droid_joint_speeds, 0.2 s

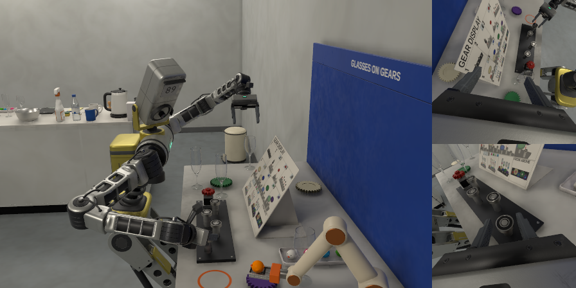R joints 106 129 -113 114 -43 70 -85, 259 -394 81, 46 73 -50, 85 -53 1, 52. L joints 107 49 -71 90 -52 87 -34, 438 130 334, 3 -66 -75, -100 -5 0, 93. Torso joints 338. Base. Camera 281 -1529 769, 1 95 -31, 100 -2 -2

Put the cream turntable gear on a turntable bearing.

[-0.08, 0.00, 0.33, -0.08, 0.07, 0.23, 0.11, 0.53, -0.23, 0.13, -0.10, -0.07, -0.25, -0.20, -0.10, 0.00, 0.000, 0.000, 0.000, 0.00]
